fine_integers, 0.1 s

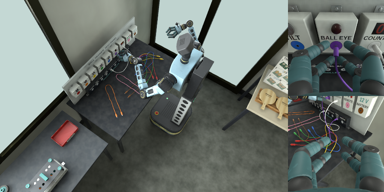R 384 -350 254, 58 70 -42, 77 -64 0, 22, tips 19 -19 131, 19 19 131, -19 19 131, -19 -19 131. L 646 105 208, 96 0 -28, 0 -100 0, 26, tips 19 22 131, 19 -20 131, -19 -9 130, -19 9 130. Base. Camera -209 990 1731, 24 -38 -89, -82 -57 3
38401,-34994,25448,-21048,-9806,-13402,2201,1856,-1901,13116,1857,1919,13103,-1857,1911,13059,-1857,-1911,13102,64627,10527,20793,-25104,-54,-18848,2591,1857,2248,13093,1857,-1963,13093,-1857,-871,13048,-1857,876,13035,0,0,0

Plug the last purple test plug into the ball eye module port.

38458,-34978,25432,-21051,-9813,-13402,2208,1856,-1946,13117,1857,1867,13109,-1857,1905,13064,-1857,-1883,13093,64955,10508,20755,-25089,-47,-18865,2645,1857,2233,13055,1857,-1999,13103,-1857,559,12343,-1857,-557,12331,27,28,6
